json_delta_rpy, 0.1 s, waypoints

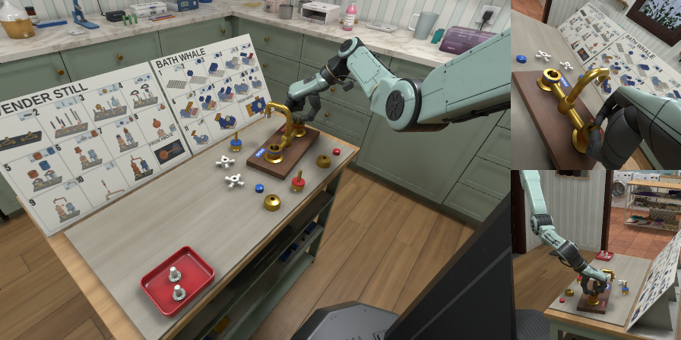R 118 -652 76, 4 -1 -100, 93 -35 4, 1, tips 22 40 128, 25 66 130, 8 54 76, -13 51 67. Base. Camera 466 115 561, -20 -73 -65, -97 23 4

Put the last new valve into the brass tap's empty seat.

{"arm": {"position": {"x": 0.0, "y": 0.0, "z": -7.3}, "rotation": {"roll": -0.2, "pitch": 0.0, "yaw": 0.4}, "grip": 0.00, "thumb": {"thumb_x": 0.6, "thumb_y": 5.9, "thumb_z": -2.3}, "index": {"index_x": 1.3, "index_y": -6.7, "index_z": -3.4}, "middle": {"middle_x": 0.0, "middle_y": -1.3, "middle_z": 1.1}, "ring": {"ring_x": 0.0, "ring_y": -0.8, "ring_z": 0.5}}, "base": {"forward": 0.7, "left": 0.0, "turn_left": 0.0}}
